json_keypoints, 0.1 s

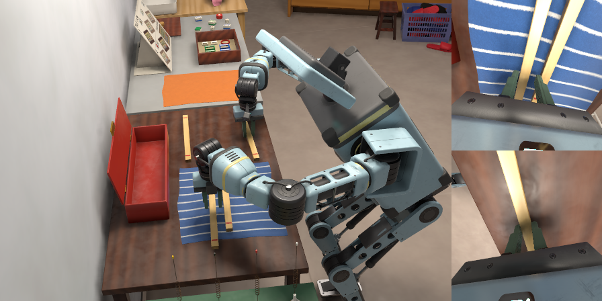R 377 -294 18, 0 0 -100, 100 -1 0, 21. L 576 117 42, -1 0 -100, -100 9 1, 34. Base. Camera 674 1360 1154, -10 -80 -59, -99 16 -5
{"right": {"points": [377.3, -294.3, 137.5, 356.9, -293.7, 17.5, 397.8, -294.2, 17.6]}, "left": {"points": [576.6, 116.4, 162.3, 548.7, 119.3, 42.5, 602.4, 114.6, 42.1]}, "base": [0.0, 0.0, 0.000]}

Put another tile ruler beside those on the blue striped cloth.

{"right": {"points": [377.1, -294.3, 137.5, 367.3, -293.9, 17.5, 387.3, -294.1, 17.6]}, "left": {"points": [578.8, 118.9, 143.9, 551.4, 121.8, 24.0, 605.1, 117.3, 23.7]}}
